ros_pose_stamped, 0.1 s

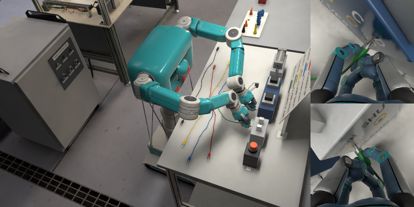R 565 -123 68, 54 3 -84, -84 -3 -54, 0, tips 0 15 99, 12 0 125, 0 -15 77, -11 0 125. L 561 -3 68, 52 5 -85, 85 7 52, 0, tips 0 -15 100, 13 0 125, 0 15 77, -9 0 123. Base. Camera 754 -1122 1437, -41 52 -75, 88 45 -16
right_pose: {position: {x: 0.5652, y: -0.1230, z: 0.0682}, orientation: {x: -0.693, y: 0.665, z: -0.192, w: 0.203}}
right_gripper: {position: 0.0000}
right_thumb: {thumb_x: 0.0000, thumb_y: 0.0146, thumb_z: 0.0988}
right_index: {index_x: 0.0117, index_y: 0.0000, index_z: 0.1252}
right_middle: {middle_x: 0.0000, middle_y: -0.0150, middle_z: 0.0773}
right_ring: {ring_x: -0.0106, ring_y: 0.0000, ring_z: 0.1251}
left_pose: {position: {x: 0.5609, y: -0.0033, z: 0.0681}, orientation: {x: 0.651, y: 0.709, z: 0.201, w: 0.182}}
left_gripper: {position: 0.0000}
left_thumb: {thumb_x: 0.0000, thumb_y: -0.0146, thumb_z: 0.0995}
left_index: {index_x: 0.0127, index_y: 0.0000, index_z: 0.1255}
left_middle: {middle_x: 0.0000, middle_y: 0.0151, middle_z: 0.0770}
left_ring: {ring_x: -0.0093, ring_y: 0.0000, ring_z: 0.1234}
base: {forward: 0.0000, left: 0.0000, turn_left: 0.000}

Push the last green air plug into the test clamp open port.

right_pose: {position: {x: 0.5674, y: -0.1236, z: 0.0676}, orientation: {x: -0.693, y: 0.664, z: -0.193, w: 0.203}}
right_thumb: {thumb_x: 0.0000, thumb_y: 0.0233, thumb_z: 0.0852}
right_index: {index_x: 0.0012, index_y: 0.0000, index_z: 0.1200}
right_middle: {middle_x: 0.0000, middle_y: -0.0174, middle_z: 0.0797}
right_ring: {ring_x: -0.0002, ring_y: 0.0000, ring_z: 0.1202}
left_pose: {position: {x: 0.5628, y: -0.0030, z: 0.0672}, orientation: {x: 0.651, y: 0.709, z: 0.201, w: 0.182}}
left_thumb: {thumb_x: 0.0000, thumb_y: -0.0233, thumb_z: 0.0853}
left_index: {index_x: 0.0021, index_y: 0.0000, index_z: 0.1206}
left_middle: {middle_x: 0.0000, middle_y: 0.0172, middle_z: 0.0794}
left_ring: {ring_x: 0.0015, ring_y: 0.0000, ring_z: 0.1176}
base: {forward: 0.0003, left: 0.0000, turn_left: 0.000}
